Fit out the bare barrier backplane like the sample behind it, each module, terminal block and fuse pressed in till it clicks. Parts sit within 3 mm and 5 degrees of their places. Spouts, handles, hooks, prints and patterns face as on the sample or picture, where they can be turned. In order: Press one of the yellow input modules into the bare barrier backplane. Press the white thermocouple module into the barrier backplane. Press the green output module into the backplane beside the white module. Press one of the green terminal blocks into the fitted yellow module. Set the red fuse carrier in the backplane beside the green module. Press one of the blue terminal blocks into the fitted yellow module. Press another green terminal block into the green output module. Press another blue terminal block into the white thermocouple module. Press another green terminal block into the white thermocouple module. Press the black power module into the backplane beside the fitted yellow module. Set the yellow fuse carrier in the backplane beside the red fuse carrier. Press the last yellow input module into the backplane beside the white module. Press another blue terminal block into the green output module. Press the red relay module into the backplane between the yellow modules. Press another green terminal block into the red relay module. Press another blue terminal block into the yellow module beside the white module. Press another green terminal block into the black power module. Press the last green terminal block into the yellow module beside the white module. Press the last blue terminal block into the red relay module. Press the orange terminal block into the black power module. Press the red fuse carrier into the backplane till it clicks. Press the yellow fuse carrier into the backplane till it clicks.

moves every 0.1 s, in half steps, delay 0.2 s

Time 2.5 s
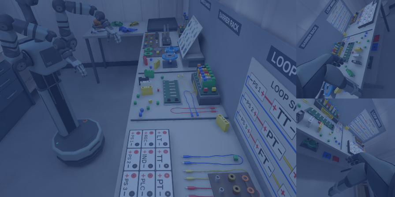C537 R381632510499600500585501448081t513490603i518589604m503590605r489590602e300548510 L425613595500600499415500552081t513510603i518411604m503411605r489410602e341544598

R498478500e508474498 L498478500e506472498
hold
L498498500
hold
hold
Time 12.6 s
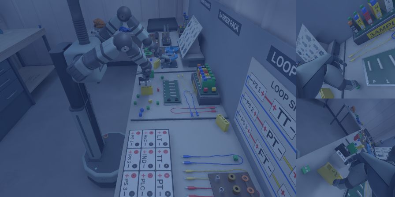C537 R484672534500600500495500600034t513507605i512571605m505536562r492534556e464573466 L523664577500600500415500447033t513492605i513429605m505464563r492466556e457560559

R496498500 L496498500
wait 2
R498500500t500501500i500499500
R500510502t500504500i500495500
R502522504t500505500i500494500
R502532504i500495500
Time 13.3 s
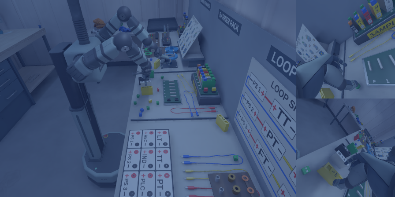C537 R484673534500600500495500600033t513508605i512570605m505536562r492534556e465574466 L522663577500600500415500447033t513492605i513429605m505464563r492466556e457560559

R500536502t500504500i500495500
R500534502t500504500i500495500
R498528500t500504500
R498522500t499504500i500495500
R498516500t499504500i500496500
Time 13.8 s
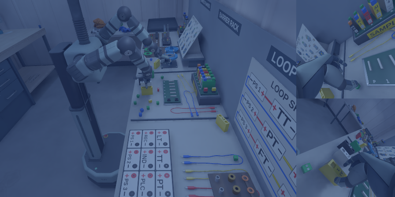C537 R484681535500600500495500600022t513514605i513562605m505536562r492534556e468580468 L522664577500600500415500447033t513492605i513429605m505464563r492466556e457560559

R498508498t500505500i500496500
Rt500505500i500496500
Rt500505500i500496500
Rt500505500i500496500
Rt500505500i500495500
